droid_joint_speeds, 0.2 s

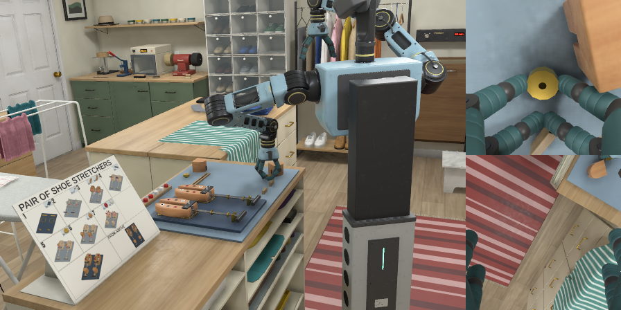R joints 134 -13 -120 36 147 -105 -45, 469 63 1375, 0 0 -100, 0 100 0, 112, tips 19 -66 131, 19 66 131, -19 66 131, -19 -66 131. L joints 36 76 -72 123 -120 70 -37, 316 309 905, 0 0 -100, 4 -100 0, 22, tips 19 18 130, 19 -20 130, -19 -6 126, -19 6 126. Torso joints 828. Base. Camera -1503 590 1605, 95 -7 -31, -9 -99 -5

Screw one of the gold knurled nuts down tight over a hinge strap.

[0.00, 0.00, 0.00, 0.00, 0.00, 0.00, 0.00, 0.00, 0.000, 0.000, 0.000, 0.000, 0.000, 0.000, 0.000, 0.000, 0.000, 0.000, 0.000, 0.000, 0.03, 0.06, 0.03, 0.07, 0.05, 0.04, -0.01, 0.94, 0.000, -0.005, 0.003, 0.000, 0.007, -0.001, 0.000, 0.000, 0.000, 0.000, 0.004, 0.007, 0.000, 0.000, 0.000, 0.00]
